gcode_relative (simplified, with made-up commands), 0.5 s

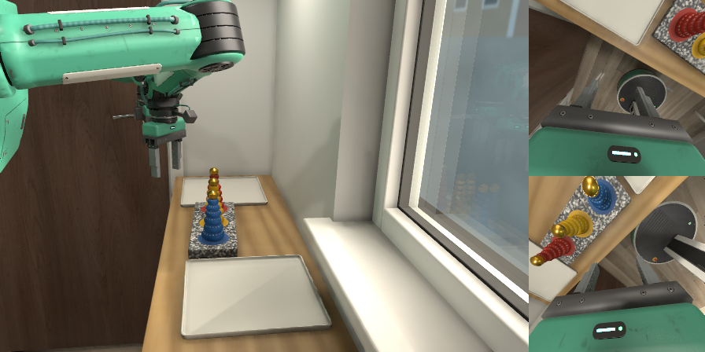R 437 144 200, 0 1 -100, -73 -69 0, 70. L 429 414 202, 0 0 -100, 9 -100 0, 70. Base. Camera 304 -922 516, 33 89 -30, 94 -34 2

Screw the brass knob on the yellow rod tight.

T1 G91 G1 X-23.2 Y-4.2 Z0.9
